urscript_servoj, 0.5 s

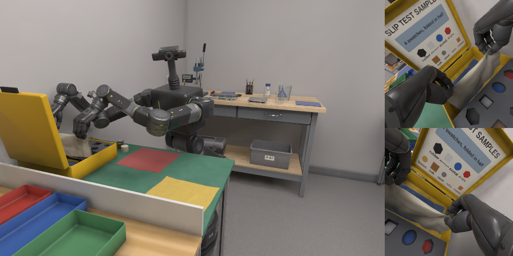R joints 72 31 -21 86 49 -94 2, 642 -253 941, 7 3 -100, 93 35 8, 0, tips 16 45 122, 20 59 125, 4 58 125, -12 53 121, -28 55 109. L joints 96 2 -69 83 44 -94 76, 584 -96 942, 7 -14 -99, -100 -6 -6, 0, tips 16 -45 122, 21 -58 125, 4 -57 123, -12 -54 122, -27 -56 109. Torso joints 171. Base. Camera 1084 974 1307, -74 -61 -29, -64 77 2
servoj([1.2648, 0.5323, -0.3720, 1.5067, 0.8524, -1.6351, 0.0345]) # right
rq_move(255) # right
set_thumb([0.016, 0.045, 0.122]) # right
set_index([0.020, 0.059, 0.125]) # right
set_middle([0.004, 0.058, 0.125]) # right
set_ring([-0.012, 0.053, 0.121]) # right
set_little([-0.028, 0.055, 0.109]) # right
servoj([1.6827, 0.0372, -1.2043, 1.4542, 0.7662, -1.6449, 1.3313]) # left
rq_move(255) # left
set_thumb([0.016, -0.045, 0.122]) # left
set_index([0.021, -0.058, 0.125]) # left
set_middle([0.004, -0.057, 0.123]) # left
set_ring([-0.012, -0.054, 0.122]) # left
set_little([-0.027, -0.056, 0.109]) # left
set_torso([0.171])
set_base([0.000, 0.000, 0.0000])

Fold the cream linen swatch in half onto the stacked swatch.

servoj([1.2253, 0.5179, -0.3847, 1.4790, 0.8285, -1.5730, 0.0169]) # right
set_thumb([0.017, 0.057, 0.117]) # right
set_index([0.020, 0.049, 0.122]) # right
set_middle([0.004, 0.053, 0.123]) # right
set_ring([-0.012, 0.053, 0.122]) # right
servoj([1.6371, 0.0518, -1.2262, 1.4443, 0.7314, -1.5964, 1.3248]) # left
set_thumb([0.017, -0.057, 0.117]) # left
set_index([0.020, -0.047, 0.121]) # left
set_middle([0.004, -0.057, 0.124]) # left
set_little([-0.027, -0.057, 0.109]) # left
